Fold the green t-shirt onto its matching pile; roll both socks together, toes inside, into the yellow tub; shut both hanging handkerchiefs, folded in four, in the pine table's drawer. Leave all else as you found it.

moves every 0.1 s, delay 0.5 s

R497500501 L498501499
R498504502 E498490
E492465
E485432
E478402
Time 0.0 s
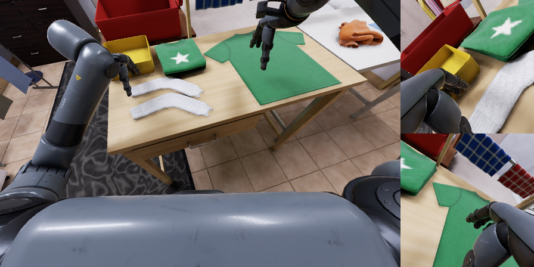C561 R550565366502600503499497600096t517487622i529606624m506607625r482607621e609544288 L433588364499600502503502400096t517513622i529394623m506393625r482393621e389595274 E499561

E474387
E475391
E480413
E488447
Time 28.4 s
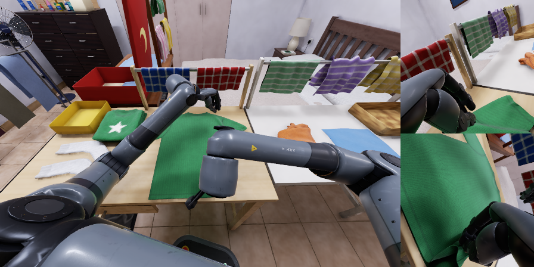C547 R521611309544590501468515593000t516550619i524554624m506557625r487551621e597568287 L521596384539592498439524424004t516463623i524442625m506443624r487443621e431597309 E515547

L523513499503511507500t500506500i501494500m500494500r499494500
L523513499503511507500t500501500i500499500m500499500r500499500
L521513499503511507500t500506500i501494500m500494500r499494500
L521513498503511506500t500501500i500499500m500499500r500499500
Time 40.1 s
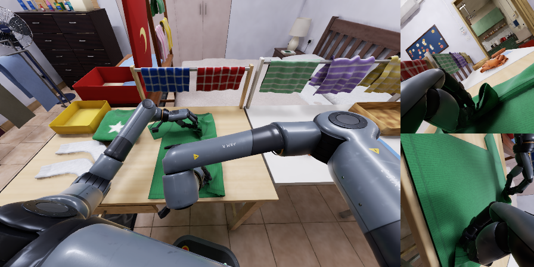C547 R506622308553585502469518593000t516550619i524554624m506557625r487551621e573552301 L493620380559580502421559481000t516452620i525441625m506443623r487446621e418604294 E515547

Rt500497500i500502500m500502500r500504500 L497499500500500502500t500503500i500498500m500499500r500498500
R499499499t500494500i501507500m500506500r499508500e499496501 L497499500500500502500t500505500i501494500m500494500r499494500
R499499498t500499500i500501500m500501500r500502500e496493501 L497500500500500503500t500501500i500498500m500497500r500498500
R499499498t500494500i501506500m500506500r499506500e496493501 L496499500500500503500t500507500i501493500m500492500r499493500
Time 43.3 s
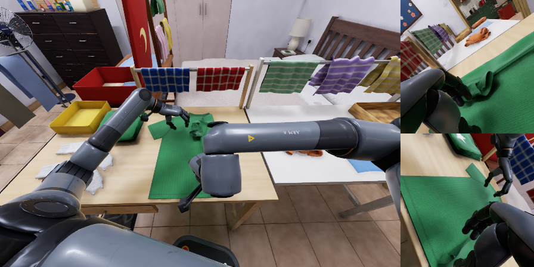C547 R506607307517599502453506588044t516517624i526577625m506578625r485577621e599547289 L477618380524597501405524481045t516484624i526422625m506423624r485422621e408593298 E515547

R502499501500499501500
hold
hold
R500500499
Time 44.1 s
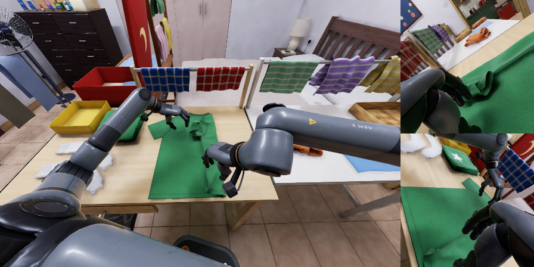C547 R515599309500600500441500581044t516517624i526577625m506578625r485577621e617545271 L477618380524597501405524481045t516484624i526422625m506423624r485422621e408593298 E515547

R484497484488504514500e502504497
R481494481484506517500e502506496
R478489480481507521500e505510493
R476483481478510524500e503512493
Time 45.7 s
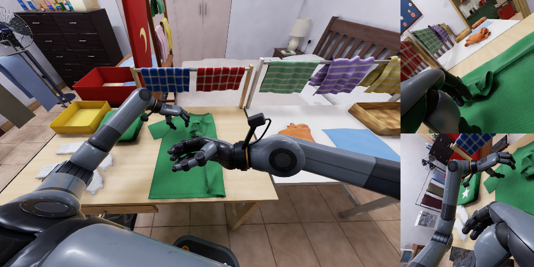C547 R489565301406500467471549582044t516517624i526577625m506578625r485577621e622559261 L477618380524597501405524481045t516484624i526422625m506423624r485422621e408593298 E515547

R552529543459532532500e498513496
R542525532462527531500e497509501
R533523523465524530500e496508504
R526524516466522529500e495508506
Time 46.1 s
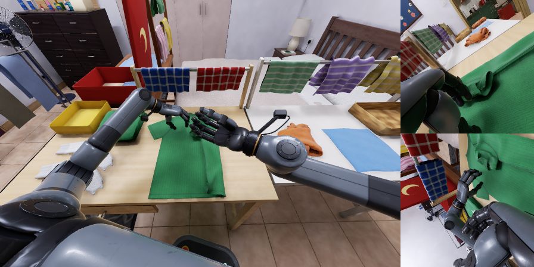C547 R507559332422449536469582548044t516517624i526577625m506578625r485577621e624565254 L477618380524597501405524481045t516484624i526422625m506423624r485422621e408593298 E515547

R520527508466521528500e495507507
R513529500466519526500e495507507
R507528493466517524500e495506507
R502527486466516522500e495505507
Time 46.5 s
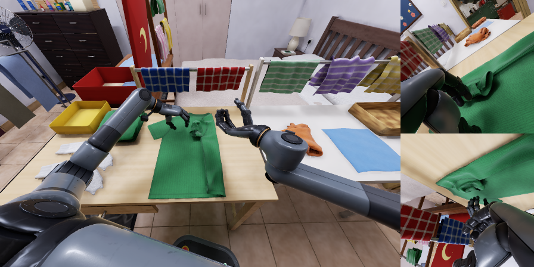C547 R529569352470461587446582519044t516517624i526577625m506578625r485577621e623570251 L477618380524597501405524481045t516484624i526422625m506423624r485422621e408593298 E515547

R498525480467514519500e495505506
R493521476468512517500e495505506
R490517473469510516500e496503506
R488513470470508514500e496504505
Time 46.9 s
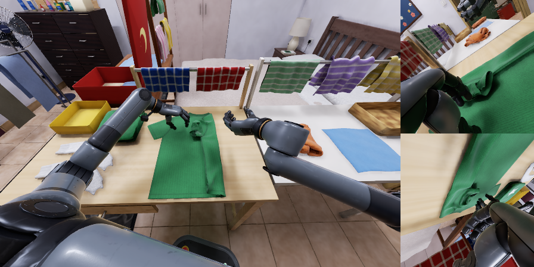C547 R542584359512513598415553503044t516517624i526577625m506578625r485577621e622573254 L477618380524597501405524481045t516484624i526422625m506423624r485422621e408593298 E515547

R488508469472507511500e496504505
R488504469474505509500e496503505
R488502470477503508500e497502504
R489500472479502507500e498502503
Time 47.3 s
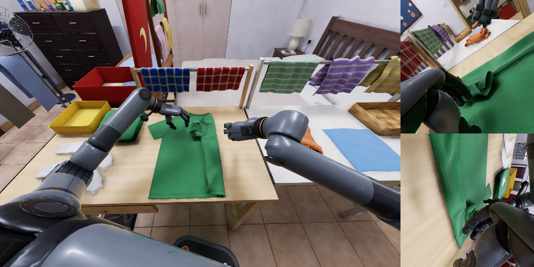C547 R542597350519563575403525503044t516517624i526577625m506578625r485577621e619576256 L477618380524597501405524481045t516484624i526422625m506423624r485422621e408593298 E515547

R491497474481502505500e497503504
R492496477484501504500
R494496481487500503500
R495496485490500502500
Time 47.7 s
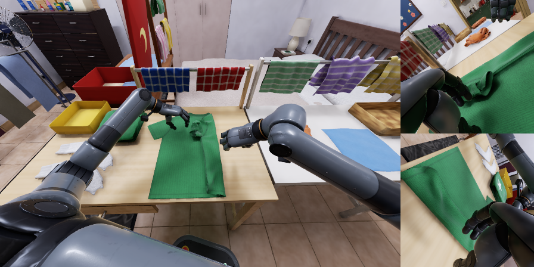C547 R536603335510591540401509506044t516517624i526577625m506578625r485577621e618578258 L477618380524597501405524481045t516484624i526422625m506423624r485422621e408593298 E515547

R497497489493500502500
R498498493495500501500
R499499497
R499500499499500500500
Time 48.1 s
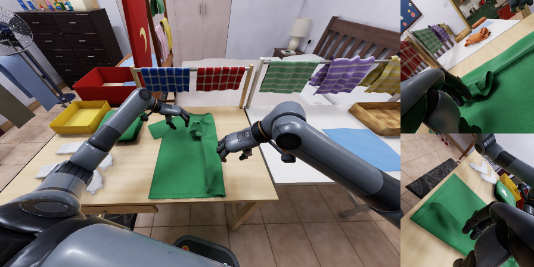C547 R532602323503599513400502507044t516517624i526577625m506578625r485577621e617578259 L477618380524597501405524481045t516484624i526422625m506423624r485422621e408593298 E515547

R500500500
hold
hold
L502496500
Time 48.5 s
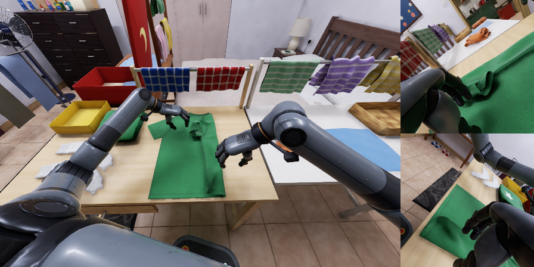C547 R530601317500600501400500507044t516517624i526577625m506578625r485577621e617578260 L477618380524597501405524481045t516484624i526422625m506423624r485422621e408593298 E515547

L504491500
L507486501
L510484502
L512486502e502493508
L513489502500500501500t500502500i500498500m500498500r500498500
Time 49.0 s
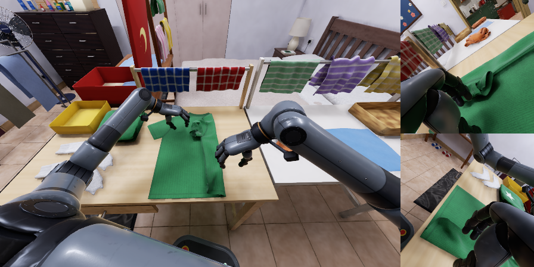C547 R530601317500600500400500507044t516517624i526577625m506578625r485577621e617578260 L477618380524597501405524481045t516484624i526422625m506423624r485422621e408593298 E515547

L514494502499499505500
L517499502499498510500t500502500i500498500m500498500r500498500
L521502502499497512500t500503500i500498500m500498500r500498500
L523503503499497512500i500498500m500498500r500498500
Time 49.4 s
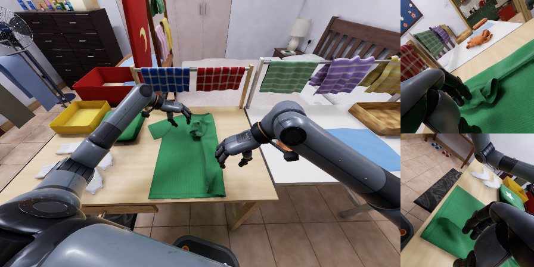C547 R530601317500600500400500507044t516517624i526577625m506578625r485577621e617578260 L480613381524597501405524481045t516484624i526422625m506423624r485422621e409592300 E515547

L523504503498497512500t501503500i500497500m500497500r500497500
L522504502498498513500
L517505502499498513500t500504500i500496500m500496500r500496500
L512506501499497511500t500503500
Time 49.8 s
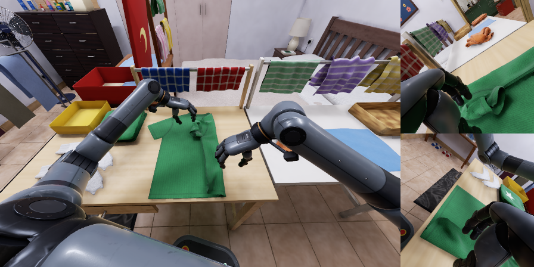C547 R530601317500600500400500507044t516517624i526577625m506578625r485577621e617578260 L486610382516599500404516479048t516486624i527421625m506421624r484420621e412589305 E515547

L506507500499498507500
L503508500
L502510500
L501512500
